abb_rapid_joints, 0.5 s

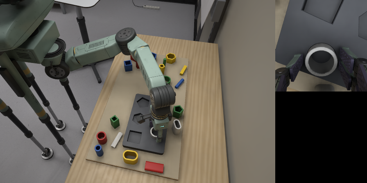R joints -21 108 87 85 72 94 93, 738 -225 55, 0 -1 -100, -36 93 -1, 63. Torso joints 588. Base. Camera 724 -617 820, -10 61 -79, 98 17 0
MoveAbsJ [-20.8,108.1,86.7,84.9,72.2,94.3,93.5], vmax, fine, tool0;
g_MoveTo 63.5;
Set_torso [588.0];
Set_base [0.0,0.0,0.0];

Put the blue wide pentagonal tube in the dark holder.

MoveAbsJ [-21.4,109.6,85.0,84.1,70.8,96.2,94.2], vmax, fine, tool0;
g_MoveTo 69.4;
